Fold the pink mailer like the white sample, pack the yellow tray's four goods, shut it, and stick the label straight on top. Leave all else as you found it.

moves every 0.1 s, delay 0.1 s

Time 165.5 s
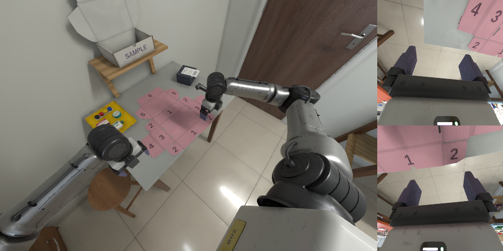C558 R527632352500600500566500575094e607593337 L448621286500600500566500575094e403583218

hold
B502500496
B507500485
B514500470
B521500457
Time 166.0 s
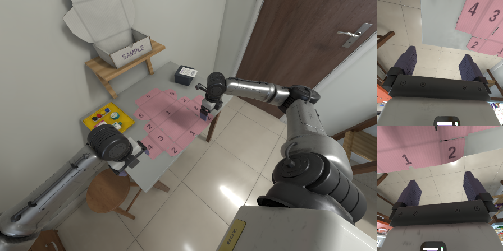C558 R527632352500600500566500575094e606593338 L448621285500600500566500575094e403583216

B527501445
B532503436
B535505430
B536506427
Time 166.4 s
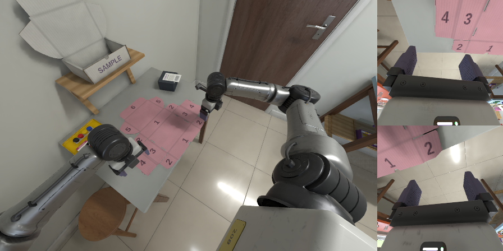C558 R527632352500600500566500575094e605593338 L448621286500600500566500575094e404583214

B535508428
B532510432
B528510439
B523509449
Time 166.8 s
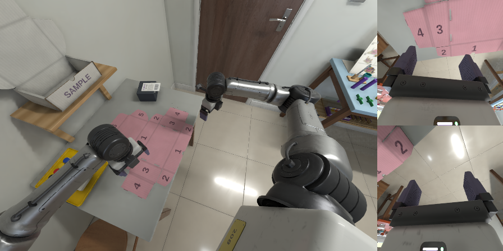C558 R527632353500600500566500575094e606593338 L448621286500600500566500575094e404583214

B517508460
B511506474
B504502489
hold
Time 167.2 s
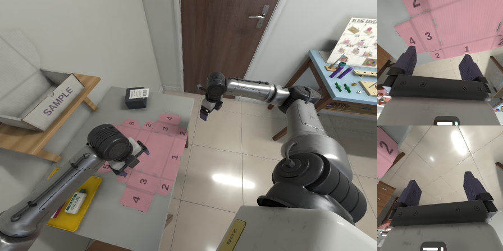C558 R527632352500600500566500575094e607593337 L448621286500600500566500575094e403583217

hold
hold
hold
R480505503500497500460 L492507496500497500460
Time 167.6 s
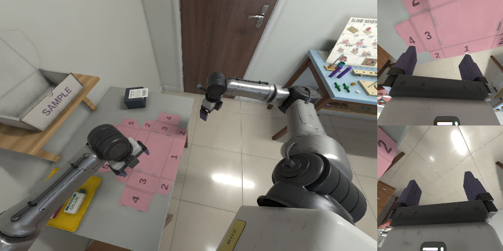C558 R527632352500600500566500575094e607593337 L448621286500600500566500575094e403583218

R460509506501494500460 L486514491499494500460
R449511505501492500460e448533510 L482517488499492501460
R450511505501492499460e451518511 L482517488499492501500
R454511507501492499460e454510510 L485518490499492500460
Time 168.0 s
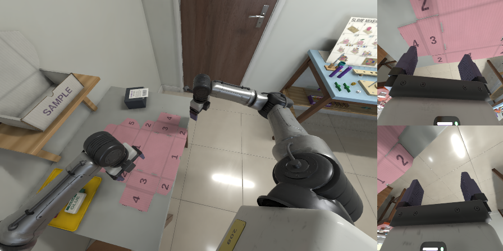C558 R511636355500600501559499581078e593605340 L442627282499600499559501581086e401585214

R455511507501492500460e455506508 L485517490499492500460
R453511506501492500460e454507505 L484517489500492501460
R452511506501492500460 L483517488500493501460
R452511506501493500460 L483517488499493500460
